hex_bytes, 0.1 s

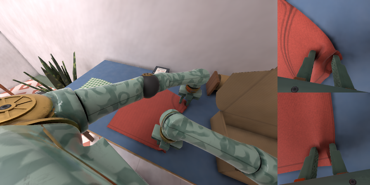R 110 484 132, -1 100 1, 92 1 -40, 23. L 297 484 378, 1 100 0, 92 -1 -39, 32. Base. Head 39 46. Camera 1298, 0 72 70, 100 0 0

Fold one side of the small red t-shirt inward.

7FE7F2800800800800D078037EC800800800800BCF800800800800800
